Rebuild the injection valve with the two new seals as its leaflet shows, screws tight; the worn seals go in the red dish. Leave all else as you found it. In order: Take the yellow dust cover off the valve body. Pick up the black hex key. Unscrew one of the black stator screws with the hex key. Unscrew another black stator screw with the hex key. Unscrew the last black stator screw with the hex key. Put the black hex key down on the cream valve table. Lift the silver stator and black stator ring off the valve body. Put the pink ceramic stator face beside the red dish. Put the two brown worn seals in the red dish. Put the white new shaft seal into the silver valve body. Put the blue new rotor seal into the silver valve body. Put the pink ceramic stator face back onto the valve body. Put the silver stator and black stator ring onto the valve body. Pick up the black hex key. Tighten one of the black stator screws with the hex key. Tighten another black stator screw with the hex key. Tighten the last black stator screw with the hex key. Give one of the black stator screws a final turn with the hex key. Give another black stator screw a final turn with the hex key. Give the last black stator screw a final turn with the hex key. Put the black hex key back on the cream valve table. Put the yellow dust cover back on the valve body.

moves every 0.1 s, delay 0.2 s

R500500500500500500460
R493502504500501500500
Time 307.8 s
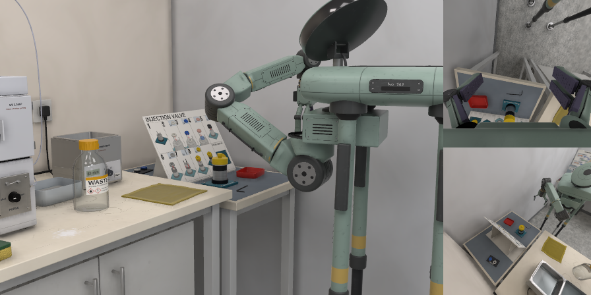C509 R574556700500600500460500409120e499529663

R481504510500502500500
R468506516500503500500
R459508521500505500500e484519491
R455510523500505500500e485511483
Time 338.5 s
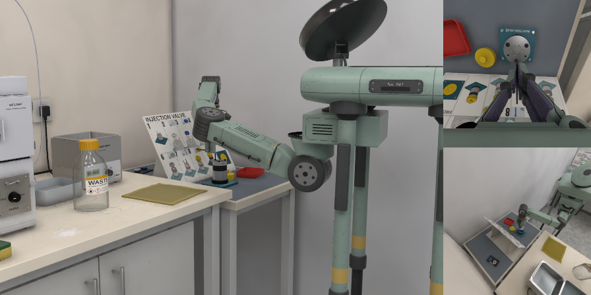C509 R489580749500600500462500407003e489546662

R502499492500445500500
R503499492500444499500
R505499493500444499500
R506499494500445499500
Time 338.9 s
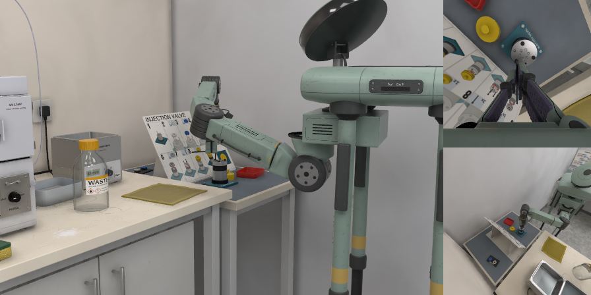C509 R490580746499600500532500405003e488544659

R507499496499445500500
R508499497500444500500
R508499499500445500500
R508499500500446499500
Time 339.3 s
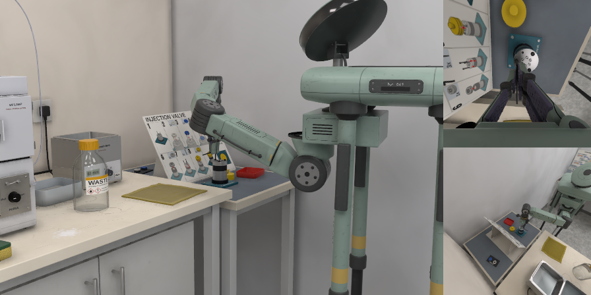C509 R492580743500600500591500459003e489540656

R508499502500446499500e502497501
R508499504500444500500e501501503
R507500505500445500500e503498504
R506500506501445500500e501502505
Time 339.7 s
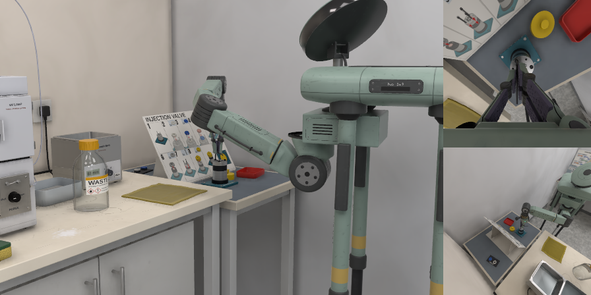C509 R496580744500600499592500539003e490536655

R504500507501445500500e501503506
R503500508500444500500
R501499508500445500500e504500509
R499500508500446500500e503502508
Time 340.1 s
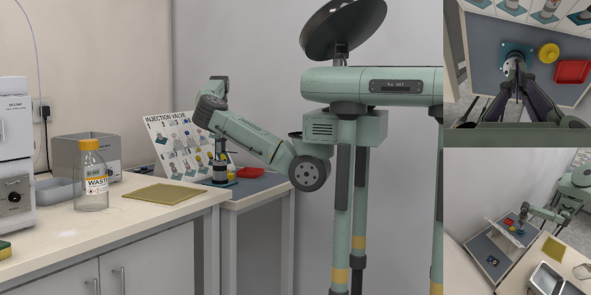C509 R498580746500600500534500594003e491537657

R497500508501446500500e505496507
R496500507501444500500e506492505
R494500506500444500500e506492504
R494499505500448500500e506493505
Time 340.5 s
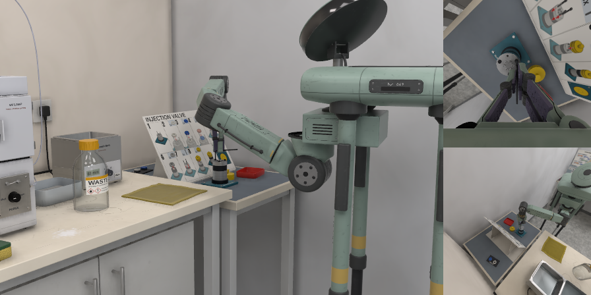C509 R497580750500600500447500585003e494535661

R496497503500469501500
R500494500500495501500
R503495498500524500500
R505499496500546500500
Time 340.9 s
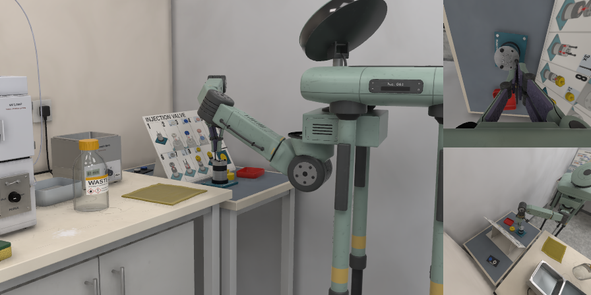C509 R496579752500600500414500551003e495533662

R505501494500556500500
R505500492500558500500
R503500491500559500500
R501500491500558500500
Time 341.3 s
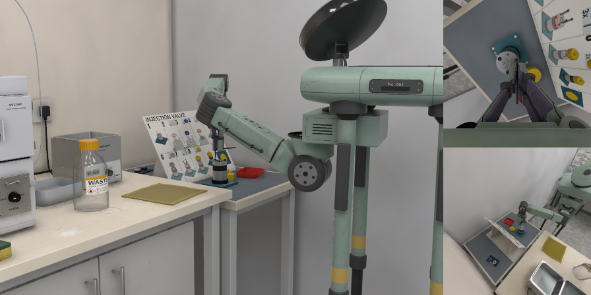C509 R498579750500600500464500593003e494535661

R499500492500558500500
R497500492499559500500
R495500493499557500500
R494500493500559500500e495506495
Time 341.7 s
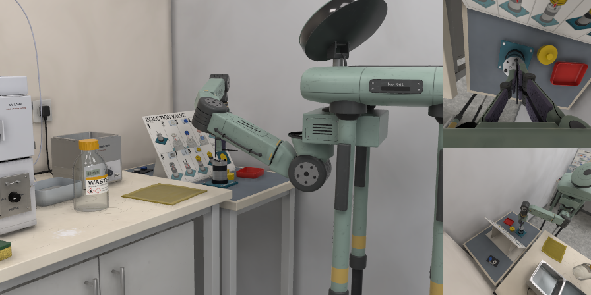C509 R498578746500600500548500588003e490539658

R493500495500557500500
R492500497500558500500
R491501499500559500500
R491500501500558500500
